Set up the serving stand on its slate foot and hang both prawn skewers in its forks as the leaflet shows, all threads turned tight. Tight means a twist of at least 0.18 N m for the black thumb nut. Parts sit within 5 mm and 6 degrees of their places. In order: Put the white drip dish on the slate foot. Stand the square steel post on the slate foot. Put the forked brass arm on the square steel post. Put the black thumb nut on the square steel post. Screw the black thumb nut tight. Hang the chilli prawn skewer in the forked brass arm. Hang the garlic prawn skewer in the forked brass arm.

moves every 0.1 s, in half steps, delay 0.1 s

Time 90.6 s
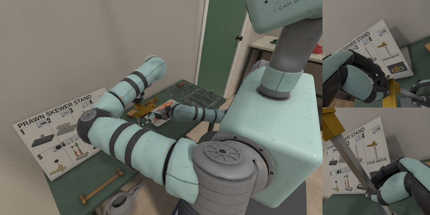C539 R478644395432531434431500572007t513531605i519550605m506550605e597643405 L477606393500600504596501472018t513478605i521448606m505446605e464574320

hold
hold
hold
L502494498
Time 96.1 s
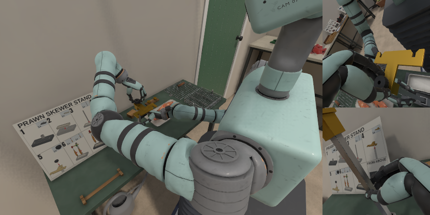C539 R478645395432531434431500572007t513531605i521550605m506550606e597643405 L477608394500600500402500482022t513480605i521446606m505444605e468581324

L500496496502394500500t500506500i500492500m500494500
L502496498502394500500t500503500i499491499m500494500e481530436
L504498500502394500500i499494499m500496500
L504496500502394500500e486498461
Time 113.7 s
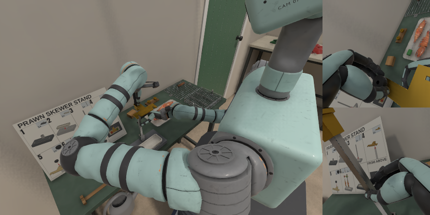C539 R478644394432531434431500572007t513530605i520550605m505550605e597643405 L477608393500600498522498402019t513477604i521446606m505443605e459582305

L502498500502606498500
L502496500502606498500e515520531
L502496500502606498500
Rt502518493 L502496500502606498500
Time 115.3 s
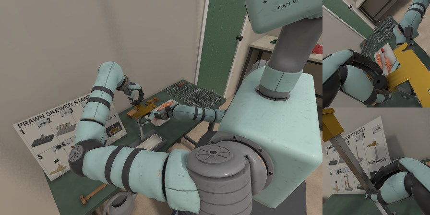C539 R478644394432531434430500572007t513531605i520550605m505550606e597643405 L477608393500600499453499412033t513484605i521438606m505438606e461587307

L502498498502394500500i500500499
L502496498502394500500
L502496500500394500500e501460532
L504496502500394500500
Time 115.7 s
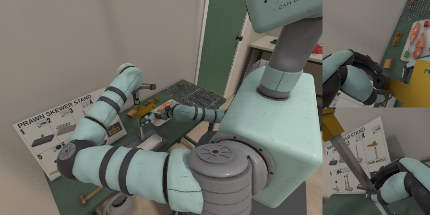C539 R478644394432531434431500572007t513531605i520550605m505550606e597643405 L477608392501600499533499406033t513483605i520438605m505438606e458582302

L504496500500394500500t500496500i500503500m500504500
L502496500498394502500t500495500i500504501m500506500
L502496500498404502500t500495500
L502494498500444502500t500495500i499505500m500506500
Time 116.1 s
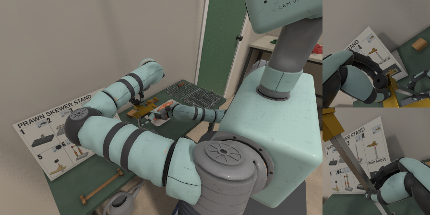C539 R478644395432531434431500572007t513531605i520550605m505550606e597643405 L477609393501600500591499458026t513480605i521440606m505442606e461569315

Lt500496500i499507500m500506500
Lt499500500i500507500m500506500
Lt500497499i500502499m500502499
Lt500492498i500502498m500502498
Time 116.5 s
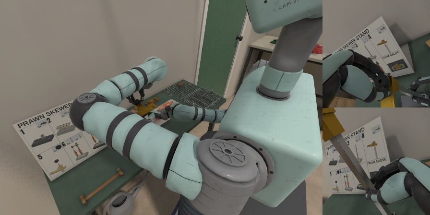C539 R478644395432531434431500572007t513530605i520550605m505550606e597643405 L477608393500600500596500473021t513480605i520445606m505447606e464562320

Lt501489497i499503498m500502498
L504498500500528500500m500503498
L504496498500572500500i499505499m500504498
L502496496500598500500t500492498
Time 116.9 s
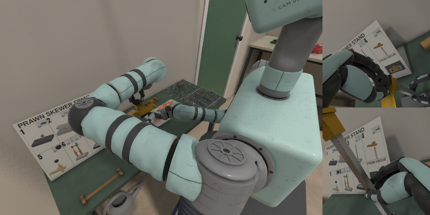C539 R478644395432531434431500572007t513530605i520550605m505550606e597643405 L477608393501600500590499457020t514477604i520443605m505446605e463564318

L497498494500604500500i499506499m500504499e481584434
L497498494502606500500
L502496496502606500500
L504496498502606498500
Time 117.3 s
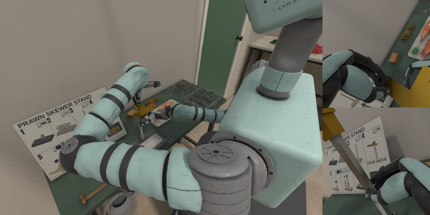C539 R478644394432531434431500572007t513530605i520550605m505550605e597643405 L477608393500600499532499405020t514476604i520443606m505446605e459581305

L504498500502606498500e508534501
L504496498502606498500
L504496498500606498500
L504496498500606500500
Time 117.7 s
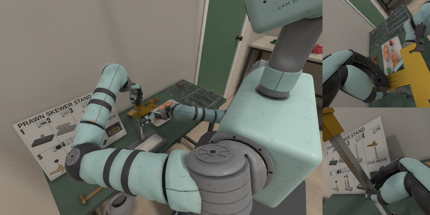C539 R478644394432531434430500572007t513530605i520550605m505550605e597643405 L476608393500600499453499412020t512476604i520443606m505445606e460587304

L504496498500606500500
L506496497500606498500
L506496497500604500500t502493499
L504496498500576502500t501496499i500502499m500502499
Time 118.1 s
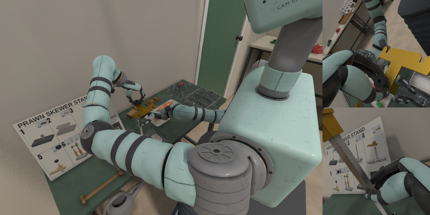C539 R478644394432531434430500572007t513530605i520550605m505550605e597643404 L477608393501600500403501474020t512478604i520444606m505446606e465582318

L504498498498534502500t500499500i500499500m500499500
L501498494496480502500t500500499i500498500m500498500
L501498494498428502500t500501500i500498500m500497500e472538447
L499498494500400500500t500502500i500497500m500497500
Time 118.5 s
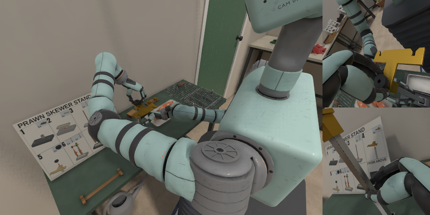C539 R478644395432531434430500572007t513530605i520550605m505550605e597643404 L477609393500600499402499482023t511479604i520443606m505444606e468579324

L499496494500394500500t500503500i500496500m500496500
L500496496500394500500t501505500i500495500m500494500
L502498500500392500500t501503500i500497500e482514438
L504498500502392500500m500497500
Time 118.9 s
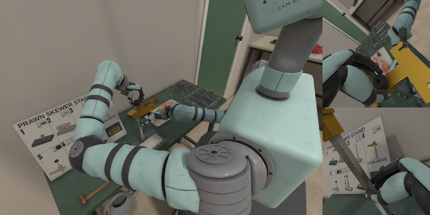C539 R478644394432531434431500572007t513530605i520550605m505550605e597643405 L476609392499600498445498417031t512482604i520438605m505439606e461586308

L504496500502394500500
L504496500502394500500m500501500e491470495
L502496498502394502500
L502496500500394502500
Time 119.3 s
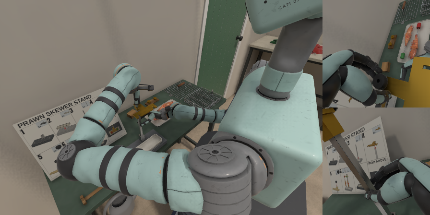C539 R478644394432531434431500572007t513530605i520550605m505550605e597643405 L477609393500600498514498401033t512483604i520438605m505437606e458582302

L504496500500394502500i500501500m500501500
L504496500500394502500t500495500i500506500m500506500
L502496500500396502500
L502494500500424502500i500506500m500506500
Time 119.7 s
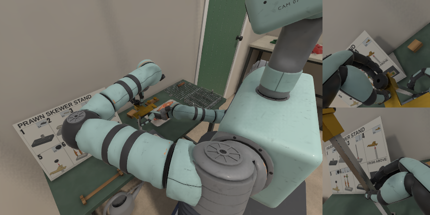C539 R478644394432531434431500572007t513530605i520550605m505550605e597643405 L477609393501600500587499451028t512481604i520441606m505441606e461569313

L502494498498466502500t500496501i500506500m500506500
Ri499493497 Lt500501500i500504500m500500499
Lt501497499i500502499m500501499
Lt501492497i499503498m500502498
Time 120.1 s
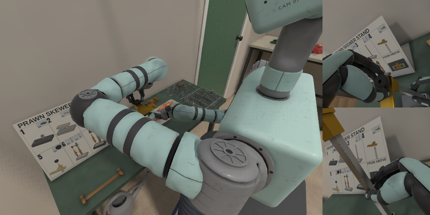C539 R478644395432531434430500572007t513530605i520550605m505550605e597643405 L477608393500600499597500474022t512480605i520445606m505445605e465560321

Lt501493498
L502496498500510500500t501496500i499503500m500502500e495518494
L504496500500550500500
L502498498500588498500
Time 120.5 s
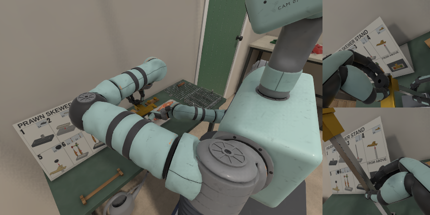C539 R478644395432531434430500572007t513530605i521550605m505550605e597643405 L477608393500600499594500465021t513478604i520444606m505446605e464562320

L499498494500604498500t499495499i500505499
L499498494502606500500t499494498m500502499
L500498496502606500500t498493498i499506498m500503499
L502498498502606498500
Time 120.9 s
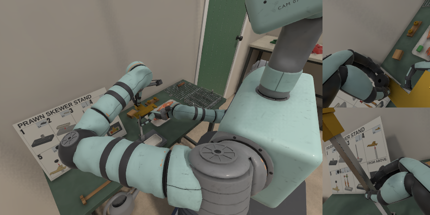C539 R478644395432531434431500572007t513530605i521550605m505550605e597643405 L477608393500600498551499414020t514478604i520444606m505446605e459578306

L502498498502606498500e505542485
L502498498502606498500t500494499
L504498498500606498500
L504498498500606498500
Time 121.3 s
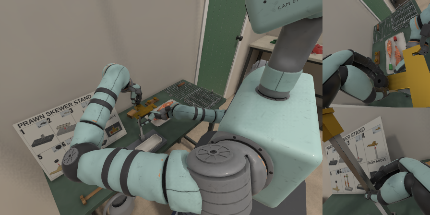C539 R478644394432531434430500572007t513530605i521549605m505550605e597643405 L476609393500600499463499407020t512477604i520444606m505446605e459586303

L502496498500606498500e523492568
L504496498500606500500
L504496500500606500500
L504496500500596500500t501495499i500503499m500503499
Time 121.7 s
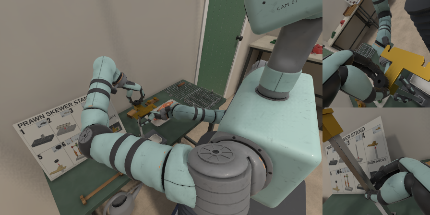C539 R478645394432531434430500572007t513530605i521550605m505550605e597643404 L476609393500600499406500465020t512478604i520445605m505446605e464584316

L506496499502556500500t500498500i500501500m500501500
L506496499500506502500t500501500i500499500m500499500
L504496498498452502500i500498500m500498500
L502498496500412502500t500502500i500498500m500497500
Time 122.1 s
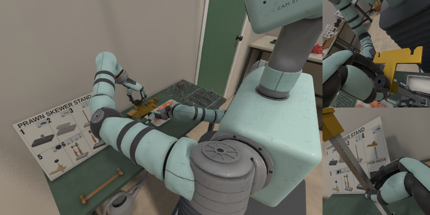C539 R478645395432531434430500572007t513530605i521550605m505550605e597643404 L477608394500600499400500490022t512479605i520444606m505445605e469578326

L499498494500396500500t500502500i500497500m500497500
L500496496502392500500t500505500i500495500m500494500
L502496498502392500500t501503500e479522430
L502498498502394500500
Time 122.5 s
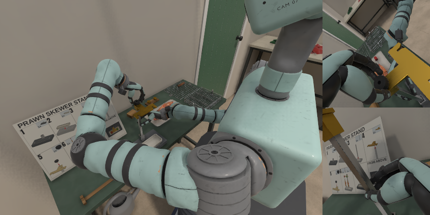C539 R478644394432531434430500572007t513530605i521550605m505550605e597643405 L477609393499600499436499423030t512482605i520440606m505440605e461585310

L504498500502394500500
L504496500502394500500e490476483
L504496498502394500500
L504496498502396500500
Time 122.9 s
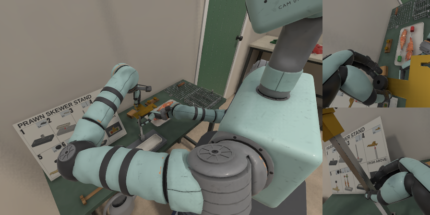C539 R478644394432531434431500572007t513530605i521550605m505550605e597643405 L477609393500600499514499401033t513483605i520438605m505438605e458582302

L502496500500396500500
L502496500500394500500t500495500i500504500m500503500
L502496500500394502500t500493500i500506500m500505500
L502496500498404502500m500505500
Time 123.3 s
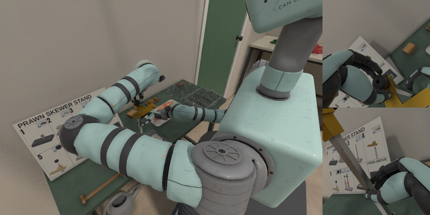C539 R478644394432531434431500572007t513530605i521550605m505550605e597643405 L477609393501600500581499442030t513482605i520440606m505439605e460571311

L502494498498444502500t500495500i500506500m500505500
L502494498498482502500t500500499i500506500m500505500
Li500501500m500505500
Lt501495499i499502499m500501499
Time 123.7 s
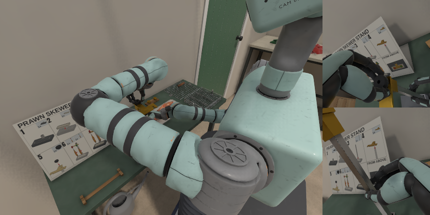C539 R478644395432531434430500572007t513530605i521550605m505550605e597643405 L477608394500600500596500474022t512479605i520445606m505444606e465560321

Lt501490498i499503498m500502498
Lt501489498i499505498
L504498498500528500500m500503499
L504498498500572498500m500504499
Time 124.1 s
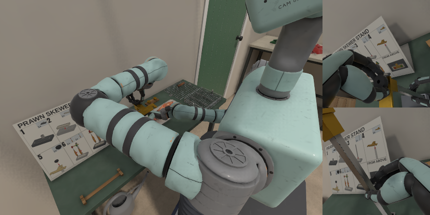C539 R478644395432531434431500572007t513530605i521550605m505550605e597643405 L477609393500600500595500470020t512477604i520444605m505444605e465560321

L500496496500598498500t501492498
L497496494502606500500e477588430
L499498494502608500500
L502498496502606500500
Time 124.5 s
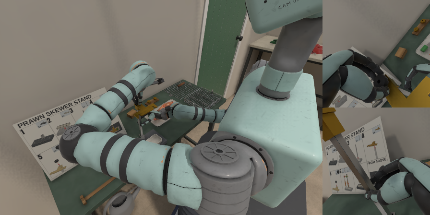C539 R478644395432531434431500572007t513530605i521550605m505550605e597643405 L477608393500600499559499420020t513477604i520444605m505444605e459575308

L502496500502606500500
L502496500502606498500
L502496500502606498500e512526523
L502496500500606500500
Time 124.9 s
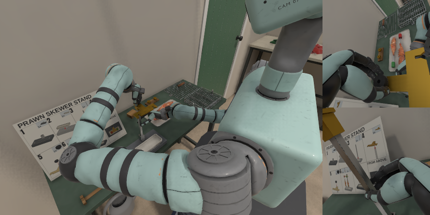C539 R478644395432531434431500572007t513530605i521550605m505550605e597643405 L477609393500600499472499404020t514477604i520444605m505444605e459584302

L502496500500606500500t498492498
L504496498500606500500
L504496498500606500500
L504496500500606500500m500503499
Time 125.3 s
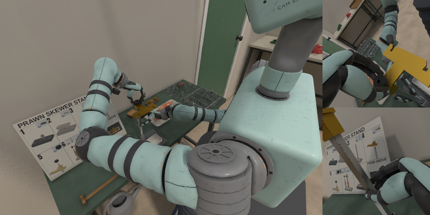C539 R478644395432531434431500572007t513530605i521550605m505550605e597643405 L477609393500600500416500446020t513477604i520444605m505445605e463584314

L504496500500578502500t500496499i500502499m500501499
L504496498500534502500t501500500i500499500m500499500
L501496494498480502500t500501500
L499498492498428502500t500502500i500498500m500498500
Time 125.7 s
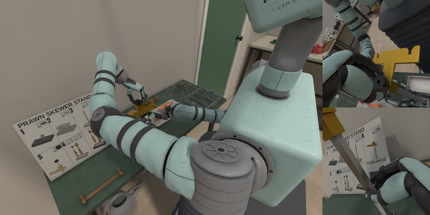C539 R478644395432531434430500572007t513530605i521550605m505550605e597643405 L478608394501600500400501496022t513478604i520444605m505444605e469577327

L497498492498400502500t500502500i500497500m500498500
L497498494500394502500t501503500i500496500m500497500e470538421
L500498498502394500500t500504500i500496500m500496500
L502498500502394500500t500503500i500497500
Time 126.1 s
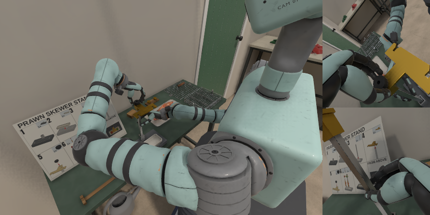C539 R478644394432531434430500572007t513530605i521550605m505550605e597643405 L477609393500600499429499430028t513481604i520441605m505441605e462584312

L504498500500394500500
L504496498500392500500e487480473
L502496498500394500500
L502496500502396502500
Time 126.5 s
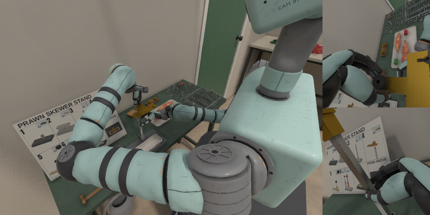C539 R478645394432531434430500572007t513530605i521550605m505550605e597643405 L477609393501600498503498400032t513483604i520438605m505438605e458582301

L502496500502394502500
L504496500500394500500t500499500m500501500
L504496500498394500500t500494500i500504500m500505500
L502496500498394502500
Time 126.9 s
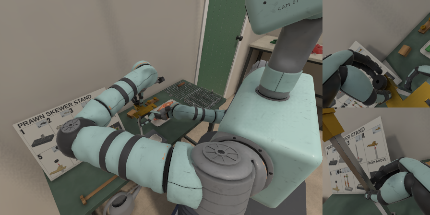C539 R478644394432531434431500572007t513530605i521550605m505550605e597643405 L477609393502600500575499434032t513483604i520438605m505439605e459571309

L500496498498422504500i500504500m500505500
L500494498498466504500t500496500i500504500m500505500e517480528
Lt500501500i500504500m500505500
L499496494500500500500i500504500m500501500
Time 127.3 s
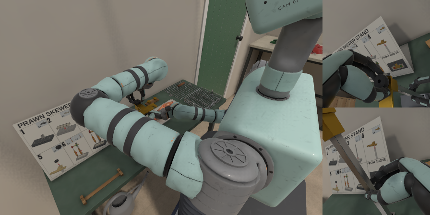C539 R478645395432531434430500572007t513530605i521550605m505550605e597643405 L477609393500600500596500474022t513479605i520443605m505444606e465560321

Lt500497499i499500500m500501499
L504498498500530500500t500491498i499501499m500503498
L504498500500572498500t501489498i499502499m500505498
L502498496500598498500t500492498
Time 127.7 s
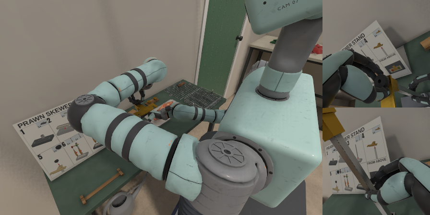C539 R478644395432531434431500572007t513530605i521550605m505550605e597643405 L478609393501600500590499457021t513477604i520443605m505445605e464562319

L499498494502606500500i500505499
L499498494502606500500
L502498496502606500500
L504498500502608500500t498494499
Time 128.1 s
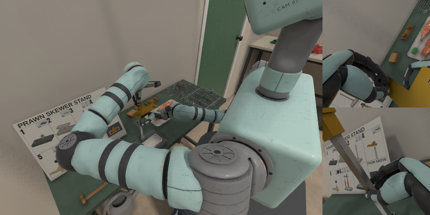C539 R478644395432531434431500572007t513530605i521549605m505550605e597643405 L477609393500600499532499405020t514476604i520443605m505445605e458578305

L504498500502608500500
L502498498502606498500
L502496498500606498500e518518542
L504496498500606500500
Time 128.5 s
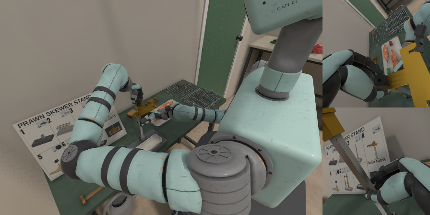C539 R478644395432531434430500572007t513530605i521549605m505550605e597643405 L477609393500600499453499412019t515476604i520443605m505446605e459584303

L506498497500606500500t495494498m501503499
L506498497500606500500t496493498m501500500
L504498496500608500500t496493498
L504496496500580502500t499496499i500502500
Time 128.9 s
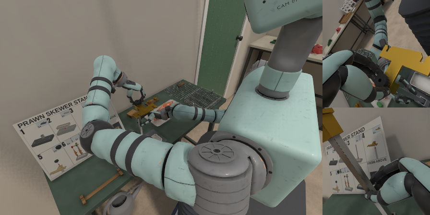C539 R478644395432531434430500572007t513530605i521549605m505549605e597643405 L477609393501600500404501474020t513477604i520444605m505447605e465582318

L504496498500534502500t502500500i500499500m500501499
L504498498498480502500t500501500i500498500m499500500
L502498496498430502500t499501500i500497500m500499500
L499496494498402502500t499501500i500496500m500498500
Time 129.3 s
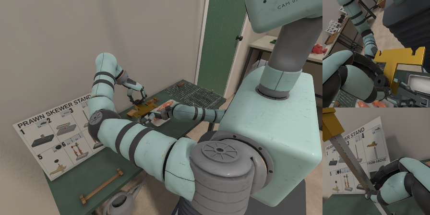C539 R478644395432531434430500572007t513530605i521549605m505549605e597643405 L478609394501600500402501483022t515479605i520443605m505446605e468578325

L499498494500394502500t500503500i500496500m500497500
L500498496500392500500t500504500i500497500m500494500
L502496498500392500500m500494500e479508436
L504498498502394500500t499502500
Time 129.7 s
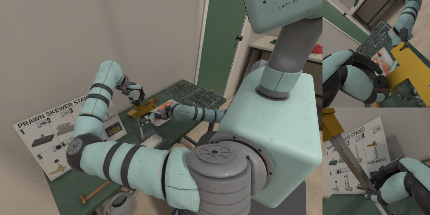C539 R478644394432531434430500572007t513530605i521549605m505549605e597643405 L477609393500600499445499417030t514482605i520439605m505441605e460584308

L502496498502394500500
L502496498502394500500e494468497
L502496498500396502500m501500500
L504496500500396500500
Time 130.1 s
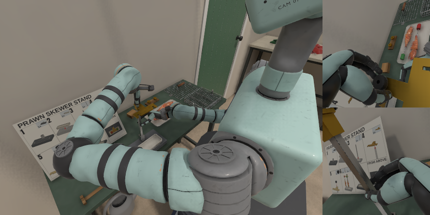C539 R478644394432531434430500572007t513530605i521549605m505549605e597643405 L477609393501600499523499403033t513484605i520438605m505438605e458579301

L504496500500394500500t499498500
L502496500500394502500t500494500i500505500m500504500
L502496500498394502500t500494500
L502494498498422502500t500494500m500505500
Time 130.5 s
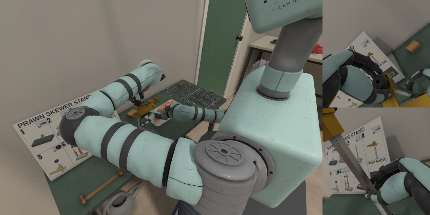C539 R478644395432531434431500572007t513530605i521549605m505549605e597643405 L477609393502600501587499450028t513481605i520440605m506440605e461566313

L502494498498466504500t500495500i500505500m500505500
Lt500495500i500505500m500499500
Lt500499499i500501500m499500500
Lt500495498i500501499m500502499
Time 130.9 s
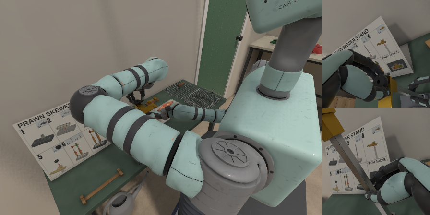C539 R478644395432531434430500572007t513530605i521549605m505549605e597643405 L478609393500600500596500474021t513477605i520444606m506442605e465558321

Lt501492498i499503499m500504499
L502496498500510500500t500496499i499502499m500502499
L502496498500550500500t500496499
L502498498500588498500t500495499m500502500e465582437
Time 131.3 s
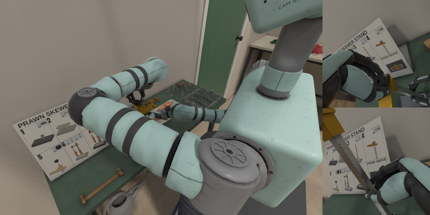C539 R478644395432531434431500572007t513530605i521549605m505549605e597643405 L478609394500600500594500465021t513477604i520443605m505443605e465558320

L499498494500604498500t499494499i500504500m500502500
L497498494502606500500i500504499m500503499
L500498496502606500500t497493498
L502498498502608500500m500504499
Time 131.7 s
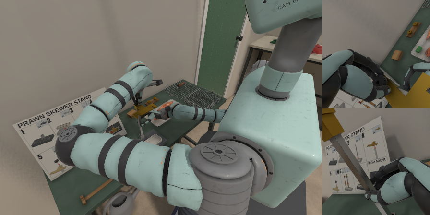C539 R478644394432531434431500572007t513530605i521550605m505550605e597643405 L477609393500600499542499409019t515476605i520445605m505443605e458575306

L502498500502606500500t496493498
L500496500502606498500t496495499e509536507
Ri497491497 L500496500502606498500t495496499
L500496500502606498500t494497499i500501500m500505498
